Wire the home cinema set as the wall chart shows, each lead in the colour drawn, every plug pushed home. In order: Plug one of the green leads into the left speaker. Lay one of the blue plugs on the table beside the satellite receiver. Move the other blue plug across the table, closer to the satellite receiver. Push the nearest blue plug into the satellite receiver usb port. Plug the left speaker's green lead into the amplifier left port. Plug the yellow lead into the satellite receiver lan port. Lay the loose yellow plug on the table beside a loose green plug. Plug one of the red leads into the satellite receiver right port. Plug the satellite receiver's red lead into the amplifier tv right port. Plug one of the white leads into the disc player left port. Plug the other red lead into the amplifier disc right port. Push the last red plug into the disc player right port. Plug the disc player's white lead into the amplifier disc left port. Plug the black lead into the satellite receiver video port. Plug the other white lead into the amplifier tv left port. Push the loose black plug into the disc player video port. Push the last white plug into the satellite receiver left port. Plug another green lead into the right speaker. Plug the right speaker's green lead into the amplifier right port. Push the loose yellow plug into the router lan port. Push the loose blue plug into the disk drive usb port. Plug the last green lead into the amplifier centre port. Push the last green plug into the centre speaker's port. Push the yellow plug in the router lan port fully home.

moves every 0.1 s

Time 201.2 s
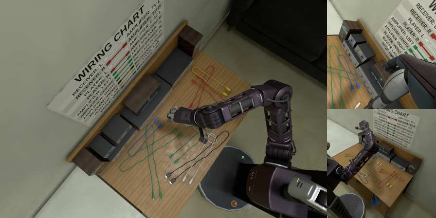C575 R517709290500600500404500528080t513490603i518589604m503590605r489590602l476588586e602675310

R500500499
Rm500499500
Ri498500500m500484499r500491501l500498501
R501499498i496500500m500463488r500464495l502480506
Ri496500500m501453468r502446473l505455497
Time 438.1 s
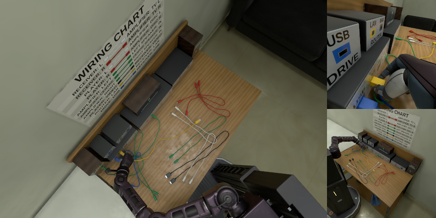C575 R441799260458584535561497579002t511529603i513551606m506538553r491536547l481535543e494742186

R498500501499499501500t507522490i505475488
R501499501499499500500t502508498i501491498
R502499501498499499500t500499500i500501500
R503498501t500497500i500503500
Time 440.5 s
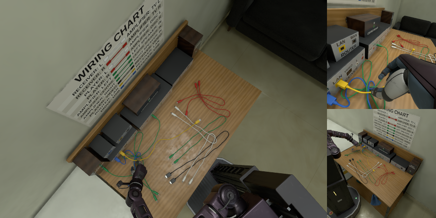C575 R461779245460587530560500580012t513522605i513556605m505537562r492534556l482533550e507714167

hold
B499501499
B494505490
B486513473
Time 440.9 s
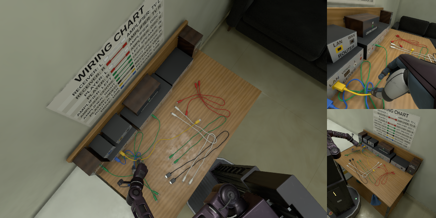C575 R464779248461587531562499578012t513522605i513556605m505537562r492534556l482533550e508714168

B477522456
B470529444
B468532440
B470529444
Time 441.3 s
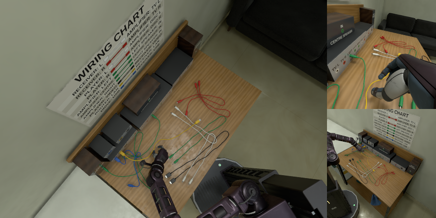C575 R494778268467587537574500567012t513522605i513556605m505537562r492534556l482533550e521714181

B476523454
B484515470
B493507487
hold
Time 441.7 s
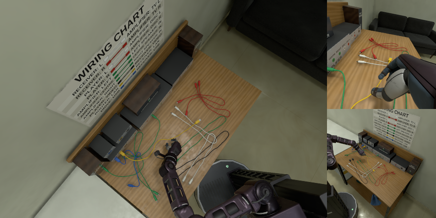C575 R508778275470587540579500561012t513522605i513556605m505537562r492534556l482533550e531714188

hold
hold
hold
hold
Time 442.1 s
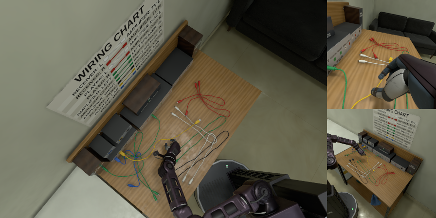C575 R507779275470587540579500561012t513522605i513556605m505537562r492534556l482533550e530714188

hold
hold
R509501506500496500500e500489506
R518502513500491500500e499480514
R524503517500486500500e499474521
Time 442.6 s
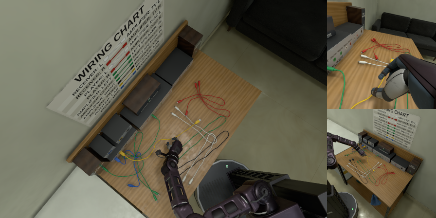C575 R511780278468587538575500566012t513522605i513556605m505537562r492534556l482533550e530710190

R526503519500483500500
R526504519500482501500
R525504518500482501500
R523503517500482500500
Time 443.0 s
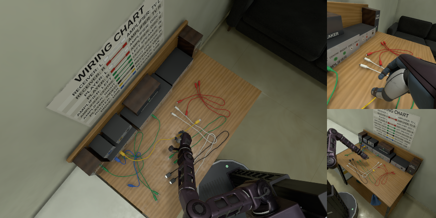C575 R521782286459587528555500583012t513522605i513556605m505537562r492534556l482533550e530698206

R522503516501481500500
R521503516501481501500
R520502516500481501500
R520503515500481500500
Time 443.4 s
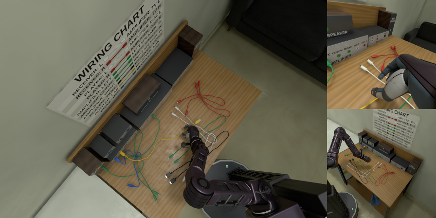C575 R530783293452587515529500596012t513522605i513557605m505537562r492534556l482533550e532693227

R520503515500482500500
R520503515500482501500
R520503515500481501500e514505547
R520503516500481500500e516508544
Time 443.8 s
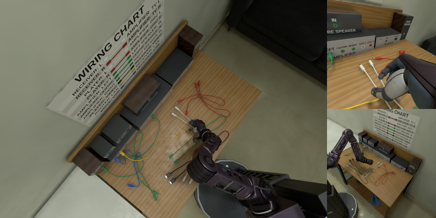C575 R538785299450587501502500600012t513522605i513557605m505537562r492534556l482533550e536694247

R520503516500482500500e515511540
R520503515500482500500e515514537
R520503516500481500500e521512538
R521503517500481500500e527508538
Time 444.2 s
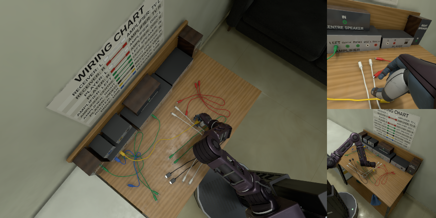C575 R547786306452587487474500597012t513522605i513557605m505537562r492534556l482533550e544699263

R523504518500482501500e530508537
R524505518501482501500e531511535
R523508518501482500500e530513531
R515513512500485499500e524514524
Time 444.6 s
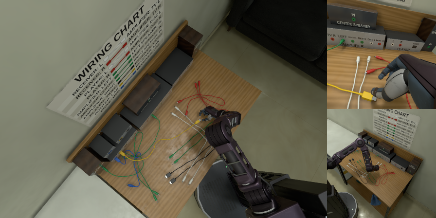C575 R557789314457586474448500586012t513522605i513557605m505537562r492534556l482533550e557703278

R507515504500488500500e517513517
R502510500e509508509
hold
hold
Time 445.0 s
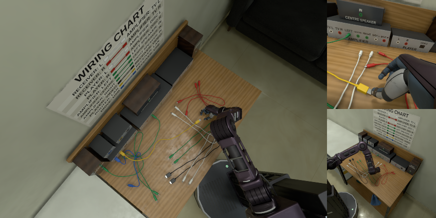C575 R559794315460586470439500580012t513522605i513557605m505537562r492534556l482533550e561707283

R499499499500500500500
hold
R498501498
R492509494500501500500
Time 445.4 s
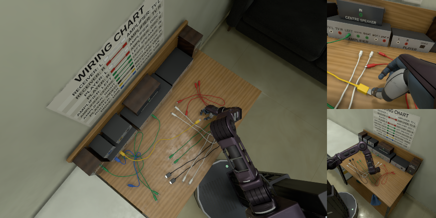C575 R558794315460586469439500579012t513522605i513557605m505537562r492534556l482533550e561707283

R486518489500502500500
R485522488500502499500
R488522490500502499500
R493519493
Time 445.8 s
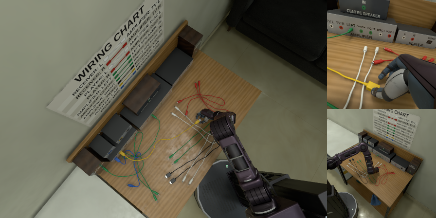C575 R553803311460586470442501581012t513522605i513557605m505537562r492534556l482533550e561709284

R497514497
R499507499
hold
hold
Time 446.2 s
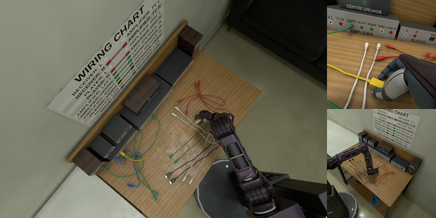C575 R552806310459586471442500581012t514522605i513557605m505537562r492534556l482533550e562712285

Rt499506500i500496500
hold
Ri500495500
R499502499t499507499i501495500
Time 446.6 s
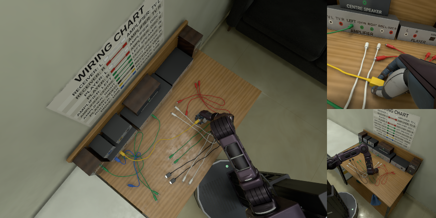C575 R552806310459586470442501581007t514525605i513553605m505537562r492534556l482533550e562711285

Rt499508499i501495500
Rt498503499i500499500
Rt499507498i501495498m500500499r500500499l500500499
Rt499512496i501490496m500500497r500500497l501500498
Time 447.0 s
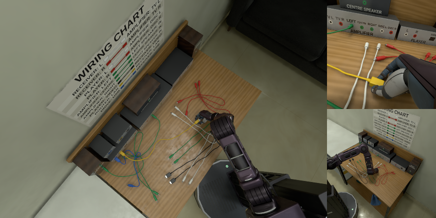C575 R552806310459586470442501581005t514526605i514551605m505537562r492534555l482533550e562712285

Rt500515495i502488496
Rm500500497l501500498
R499500499m500500497r500500498l501500498
R499496499i501489496r500500498
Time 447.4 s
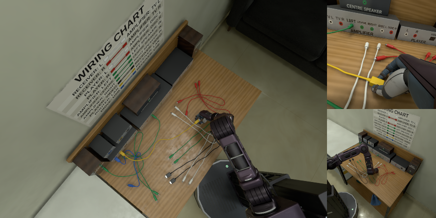C575 R552806310459586470442501581004t514527605i514551605m505537558r492534552l483533547e562712285

R500492499t499513496m500500497r500500498l500500498
R500488499t500509497i501492497r500500498l500500498
R500486499t500506499i501495499m500500497r500500498
R500486499m500500499r500501498l500501499
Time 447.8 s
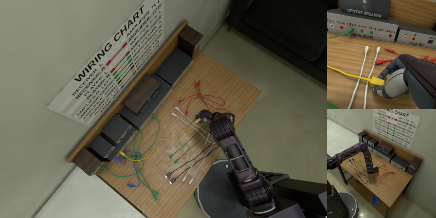C575 R552801310459587471442500581004t513527605i513552606m505537555r492533550l482533545e561708283

R500488499r500501499
Rm500500501
hold
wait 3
R499500499
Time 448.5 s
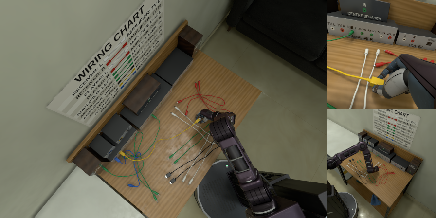C575 R552799310459587470442501581004t513527605i513552606m505537556r492534549l482534545e560706282

hold
hold
hold
R500491498t501508497i501491497r499501500
R500481498m500500499r499501499
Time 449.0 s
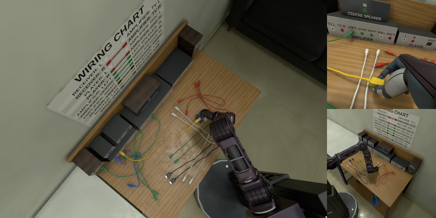C575 R552798310459586470442501581004t514527605i513552606m505537556r492534549l482534545e560705281

R500471499t501509497i501489497l500501499
R500464499i501490497m500501498r500501499e497476486
R500463499e498475484
R500467499
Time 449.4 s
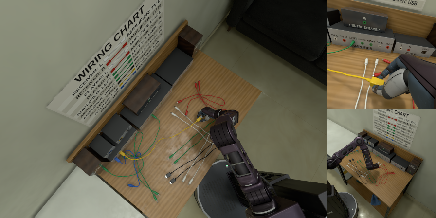C575 R552784310459587471442500581004t514527605i513551606m505538554r491535548l482535544e558695275

R500479499t501511497i502490497r500500499l500500499
Rt501510498
hold
hold
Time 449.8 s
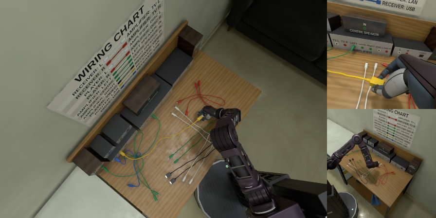C575 R552779310460587471442501581005t514527605i514551606m505538554r492535548l482535543e557692272

hold
R500498499
R500493499e500495501
R500487499e500488502
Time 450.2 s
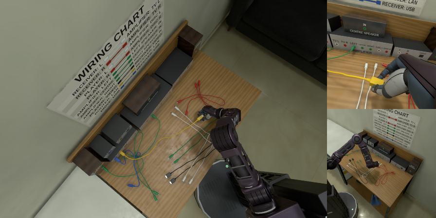C575 R552778310459587470442501581005t514527605i514551606m505538554r492535548l482535543e557691272

R500481499e501482502
R500477499e500479500
R500472499e500476497
R500476499e500479499
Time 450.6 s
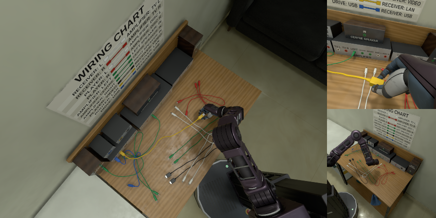C575 R552768310459587471442500581005t514527605i514551606m505538554r492535548l482535543e557682271

R500479499e500481501
R500480499e500481501
R500479499e500481501
R500478498e500480501
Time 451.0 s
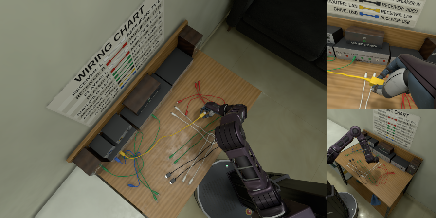C575 R552759310459587470442501581005t514527605i514551606m505538554r492535548l482535543e557673271

R500478498e500479501
R500478499e501479502
R500477499e501479501
R500478499e500480501
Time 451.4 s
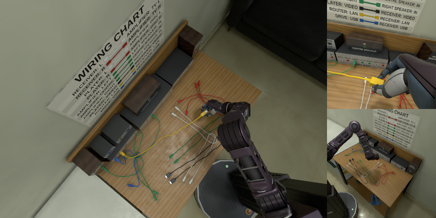C575 R552749310459587470442500581005t514527605i514551606m505538554r492535548l482535543e557663271

R500479499e500480501
R500480499e501481502
R500483499e501483503
R501488499e501488504
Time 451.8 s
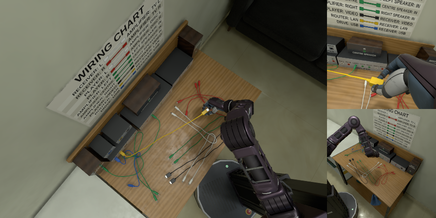C575 R551741310459587470442500581005t515527605i514551606m505538554r492535548l482535543e557654272

R501495499
hold
Rt501510497r500501500
hold
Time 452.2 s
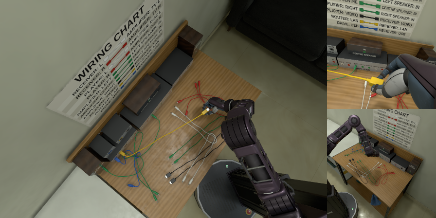C575 R551740310460587470442501581005t515527605i514551606m505538554r492536547l482535543e557653272

hold
Rt500510497
B501500504
B503501515
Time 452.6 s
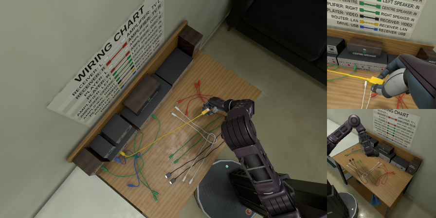C575 R551740310460587470442501581004t516527605i514551606m505538554r492536548l482535543e557653272

B505502529
B507502542
B509503554
B511503563
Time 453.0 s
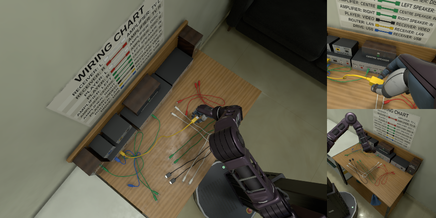C575 R535740297463586466432500574004t516527605i514551606m505538554r492536548l482535543e545653260

B512504570
B512504571
B512504571
B512504568
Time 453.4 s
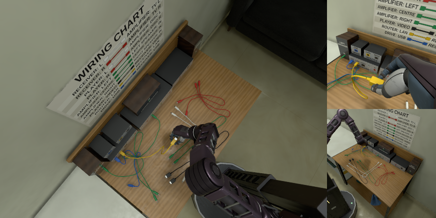C575 R510740270472587459418501557004t516527605i514551606m505538554r492536548l482535543e528653236

B511504561
Rt499509497 B509503551
R501499500500500501500 B507502541
B504501527
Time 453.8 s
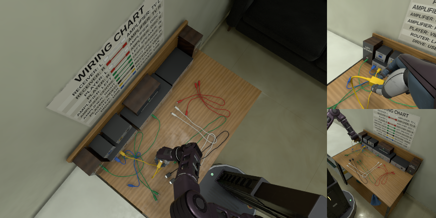C575 R495740246479587455410500543005t515527605i514551606m505538554r492536548l482535543e518653216

B502500512
hold
hold
hold
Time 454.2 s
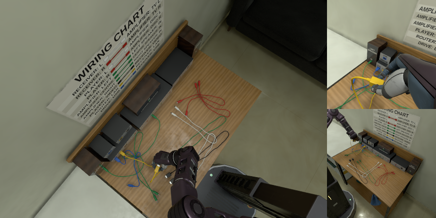C575 R493740243479586454409500541005t515527605i514551606m505538554r492536548l482535543e517653214

hold
hold
hold
hold
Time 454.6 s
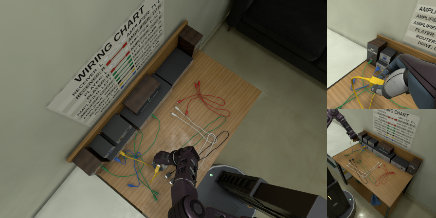C575 R493740243479586454409500541005t515527605i514551606m505538554r492536548l482535543e517653214

hold
hold
hold
hold
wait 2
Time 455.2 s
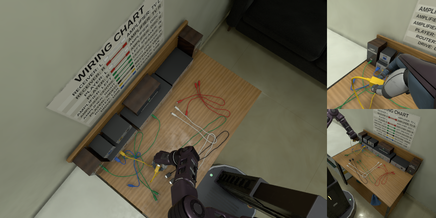C575 R493740243479586454409500541005t515527605i514551606m505538554r492536548l482535543e517653214

R499498501500503500500
R497496503500507500500
R496495505500512500500e496500490
R494493508500517500500e494500484
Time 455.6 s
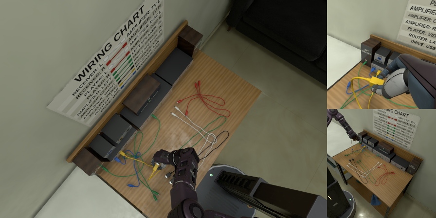C575 R491738246473586457415500553005t515527605i514551606m505538554r492536548l482535543e517652212

R492490510501521500500e494499478
R492488512501525500500e493500473
R492486513500528500500e492501467
R493485512500531500500e492504462
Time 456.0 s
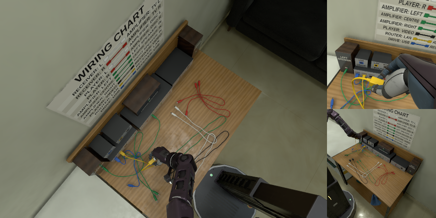C575 R487733252459586471442500581005t515527605i514551606m505538554r492536548l482535543e514652200

R494485512500532500500t500511497i502488496e493505459
R496484512500533500500t500513496i502486495m500500499e496504462
R499483511501533500500t500515495i502485494e501500466
R502484509501533500500t501517494i502483493r500500499e506494473
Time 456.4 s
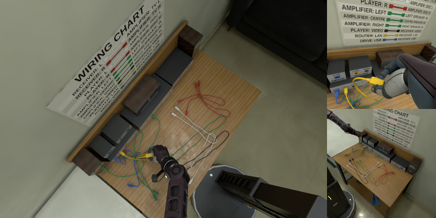C575 R485726258450586493487500599004t515527605i514550605m505538553r492536548l482535543e513653184

R505485507500530500500t501519494i503482493e510486484
R507486506500528500500t501520493i503482492e514479496
R508487505501526500500i502481492
R509488503501526500500t502519493
